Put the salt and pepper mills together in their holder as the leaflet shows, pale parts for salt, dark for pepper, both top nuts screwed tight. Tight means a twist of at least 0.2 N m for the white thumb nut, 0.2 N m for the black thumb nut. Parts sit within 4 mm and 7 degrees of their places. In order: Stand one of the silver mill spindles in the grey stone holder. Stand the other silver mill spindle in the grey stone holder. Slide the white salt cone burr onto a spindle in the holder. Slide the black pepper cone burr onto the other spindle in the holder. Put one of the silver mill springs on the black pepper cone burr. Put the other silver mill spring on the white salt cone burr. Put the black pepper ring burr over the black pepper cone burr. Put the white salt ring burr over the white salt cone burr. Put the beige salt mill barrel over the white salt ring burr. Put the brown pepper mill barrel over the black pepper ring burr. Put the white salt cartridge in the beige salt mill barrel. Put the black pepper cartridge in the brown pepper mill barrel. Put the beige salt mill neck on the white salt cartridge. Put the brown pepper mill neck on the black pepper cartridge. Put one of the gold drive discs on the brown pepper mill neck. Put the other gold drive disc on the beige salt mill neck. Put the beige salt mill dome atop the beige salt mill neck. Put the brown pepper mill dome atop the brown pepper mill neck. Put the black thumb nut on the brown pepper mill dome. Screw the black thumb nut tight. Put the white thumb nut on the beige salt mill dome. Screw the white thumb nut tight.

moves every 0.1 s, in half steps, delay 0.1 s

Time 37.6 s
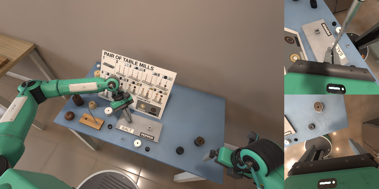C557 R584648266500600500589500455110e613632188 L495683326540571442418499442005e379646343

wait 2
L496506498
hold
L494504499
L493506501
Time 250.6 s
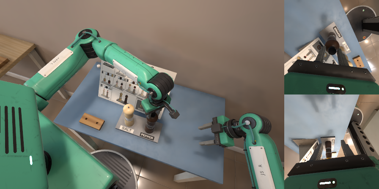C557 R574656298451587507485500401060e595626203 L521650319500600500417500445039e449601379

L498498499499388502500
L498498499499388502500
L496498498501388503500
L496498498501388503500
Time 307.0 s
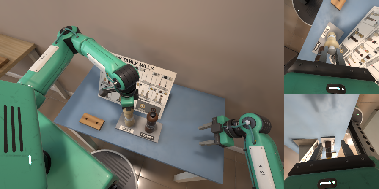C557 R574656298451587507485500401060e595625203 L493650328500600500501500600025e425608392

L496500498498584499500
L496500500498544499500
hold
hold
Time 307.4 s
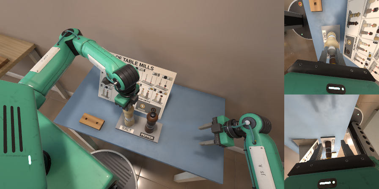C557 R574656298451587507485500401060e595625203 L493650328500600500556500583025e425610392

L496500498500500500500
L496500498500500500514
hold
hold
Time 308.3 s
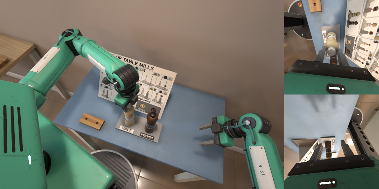C557 R574656298451587507485500401060e595625203 L493650328500600500556500583039e425611392

L498498499500404500500e496482500
L496498498500394500500
L496498498499392502500
L498498499499392502500
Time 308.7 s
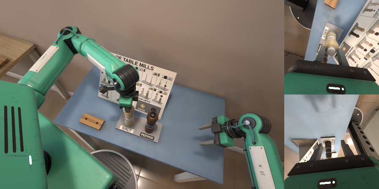C557 R574656298451587507485500401060e595625203 L493650328500600500501500600039e425607392

L497498501500392500500
L498498499500392500500e493480501
L496498498500392500500
L496498498500392500500
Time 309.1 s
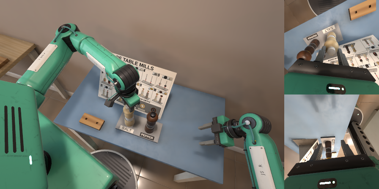C557 R574656298451587507485500401060e595625203 L493650329500600500430499572039e424604391

L496500498500392500500e494480499
L498498499500390500500
L498498499500392500500
L498498499498392499500e495480498
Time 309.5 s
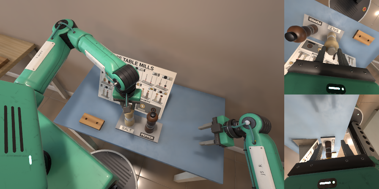C557 R574656298451587507485500401060e595625203 L493650328500600501400500502039e423599391

L496498498498392499500
L496498498499392502500
L498498499499392502500e498474495
L498498499500392500500
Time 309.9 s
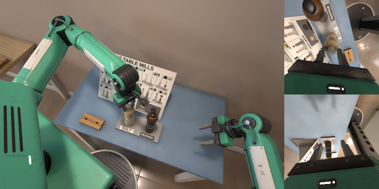C557 R574656298451587507485500401060e595625203 L493650328500600500428500431039e422594390

L496498500500390500500
L496498498500392500500
L498498499499392502500e497472492
L498498499499392502500
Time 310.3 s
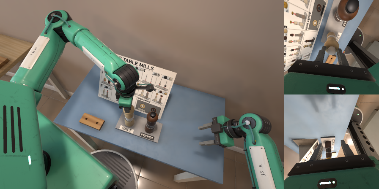C557 R574656298451587507485500401060e595625203 L493650328500600500497500400039e421589389

L498498499499392502500
L496498498500392500500
L496498498500390500500
L496498498501392503500e499464487
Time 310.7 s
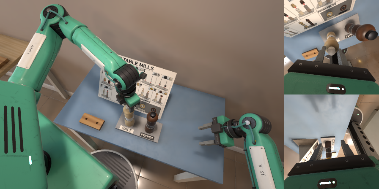C557 R574656298451587507485500401060e595625203 L493650328500600500568500427039e421583387

L498498499499392502500
L498498499499392502500
L496500498500416500500
L498498499500456500500
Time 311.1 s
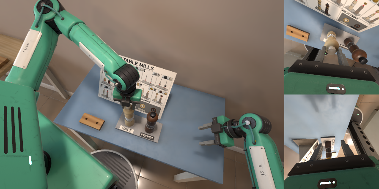C557 R574656298451587507485500401060e595625203 L493650328500600500600500497039e420576384

hold
L497498501
L496500500500502500471
hold
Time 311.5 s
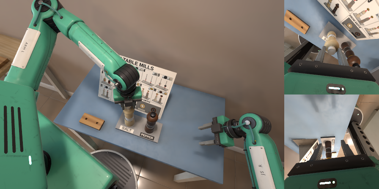C557 R574656298451587507485500401060e595625203 L493650328500600500599500516039e420574384

hold
hold
L498498499500522500500
L498498499501564498500
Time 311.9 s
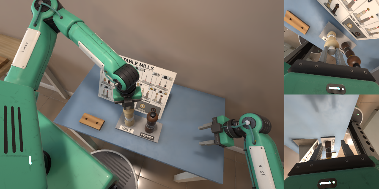C557 R574656298451587507485500401060e595625203 L493650328500600500599500515025e420574384

L497498501501596498500e503528512
L497498501501606498500
L498498499501608498500
L498498499502608496500
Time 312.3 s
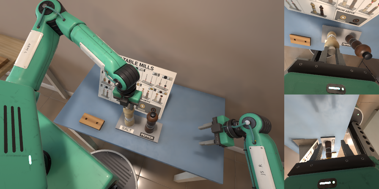C557 R574656298451587507485500401060e595625203 L493650329499600500587501450025e421581386

L498498499500610496500
L498498499499608497500e499532513
L498498499499608497500
L498498499499608497500
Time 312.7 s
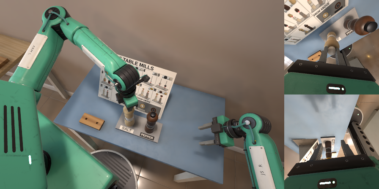C557 R574656298451587507485500401060e595625203 L493650329499600501535501406025e421586388

L498498499499608497500e500530509
L498498499499608497500
L496498498498608499500
L496498498498610499500
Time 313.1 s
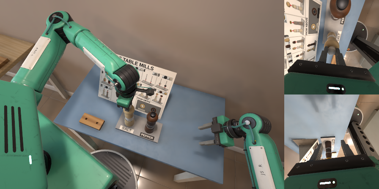C557 R574656298451587507485500401060e595625203 L493650329500600501460501409025e422591390

L496498498498608499500e502524505
L496498498498608499500
L496498498498608499500
L496498498498608499500
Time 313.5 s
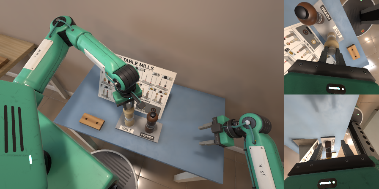C557 R574656298451587507485500401060e595625203 L493650329500600501407500464025e423597391

L498498499498608499500e503522503
L498498499500608500500
L496498498501608498500
L496498498501610498500
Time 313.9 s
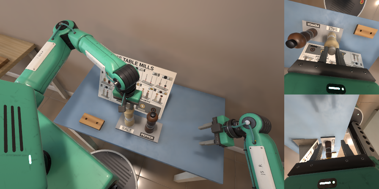C557 R574656298451587507485500401060e595625203 L493650329500600500408499540025e423601391

L497498501498608499500
L498498499500608500500e504518502
L496498498501608498500
L496498498501608498500
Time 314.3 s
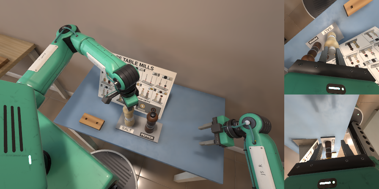C557 R574656298451587507485500401060e595625203 L493650329499600500463500593025e424606392

L498500499498608499500
L498500499498610499500e502516501
L496500498498586499500
L496498498500544500500
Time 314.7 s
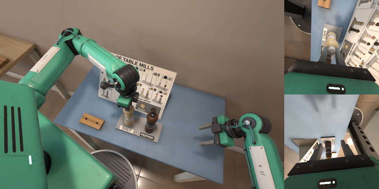C557 R574656298451587507485500401060e595625203 L493650329499600500539500592025e425610392

hold
hold
hold
L496498500498500499514
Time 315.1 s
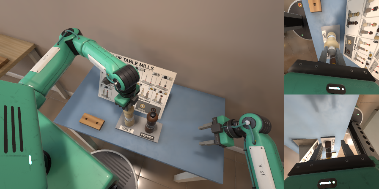C557 R574656298451587507485500401060e595625203 L493650328499600501556500583025e425610392

L496498500498500499513
hold
L498500499
L498500499500476500500
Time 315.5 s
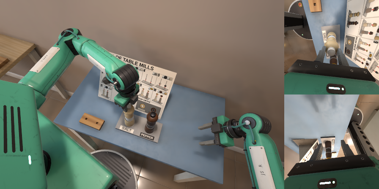C557 R574656298451587507485500401060e595625203 L493650329500600500556500583038e425610392

L498498499500434500500
L496498498500404500500
L496498498500394500500
L496498498499392502500
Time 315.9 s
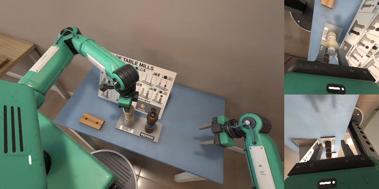C557 R574656298451587507485500401060e595625203 L493650328500600500511500599038e425609392

L498498499499392502500e496480500
L498498499500392500500
L498498499500390500500
L496498498499390502500
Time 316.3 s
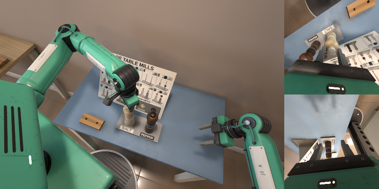C557 R574656298451587507485500401060e595625203 L493650328500600500437500578038e424605392

L498498499499392502500
L498500499500394500500e494478499
L496498498500392500500
L496498498500392500500
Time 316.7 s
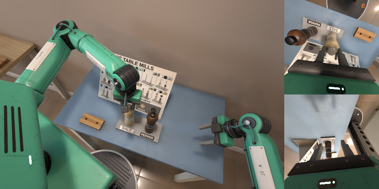C557 R574656298451587507485500401060e595625203 L493650328500600500400500502038e423599391

L496498498500392500500
L498498499500392500500e495476498
L498498499499392502500
L497498501499392502500
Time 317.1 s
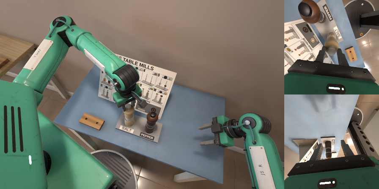C557 R574656298451587507485500401060e595625203 L493650328500600500421500438038e422596391

L496498498500392500500
L496498498500390500500e496472494
L496498498500392500500
L498498499500392500500
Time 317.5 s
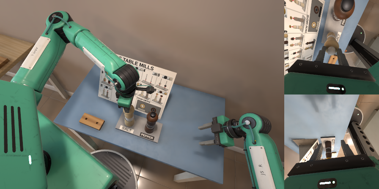C557 R574656298451587507485500401060e595625203 L493650328500600500488500401038e422591390

L498498499500392500500
L498498499499392502500e498470490
L496498498499392502500
L496498498499392502500
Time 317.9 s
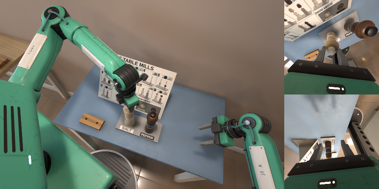C557 R574656298451587507485500401060e595625203 L493650328500600500561500421038e421585388

L496500498500392500500
L498498499500392500500e500466485
L498498499499392502500
L498498499499416502500
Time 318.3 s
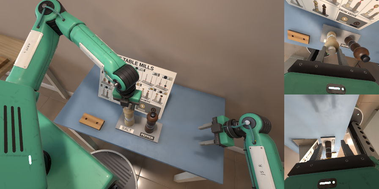C557 R574656298451587507485500401060e595625203 L493650328500600500599500486038e420578386

L496498500500456500500
L496498500
hold
L498500499500500500472
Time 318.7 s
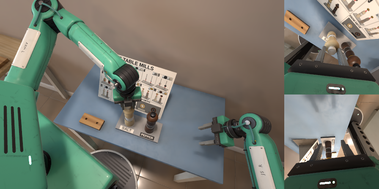C557 R574656298451587507485500401060e595625203 L493650328500600500599500516038e420574384

hold
hold
hold
L496498500500524500500
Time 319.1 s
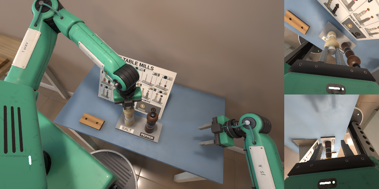C557 R574656298451587507485500401060e595625203 L493650328500600500599500516025e420574384

L496498500500566500500
L497498501501596498500
L498498499501606498500
L498498499501608498500e504528511
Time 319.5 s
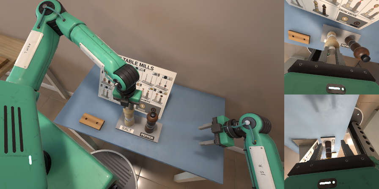C557 R574656298451587507485500401060e595625203 L493650329499600500595501468025e420579386

L498498499501610498500
L498498499499608497500
L498498499499608497500
L498498499499608497500
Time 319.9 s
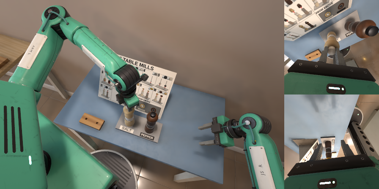C557 R574656298451587507485500401060e595625203 L493650329499600501544501410025e421585388

L498498499499608497500e500530511
L498500499497608497500
L498500499497608497500
L496500498499608497500e499528508
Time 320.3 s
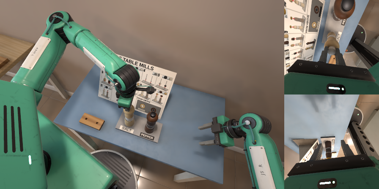C557 R574656298451587507485500401060e595625203 L493650329499600501468501405025e422591389

L496500498498608499500
L496500498500608500500
L496500498500608500500
L496500498498608499500e503524503
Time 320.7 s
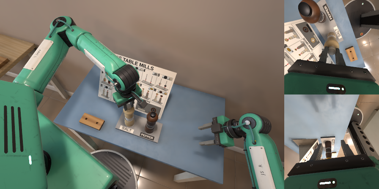C557 R574656298451587507485500401060e595625203 L493650329500600501411500455025e423596391

L498500499498608499500
L498500499500608500500
L496500498501608498500
L496500500501608498500
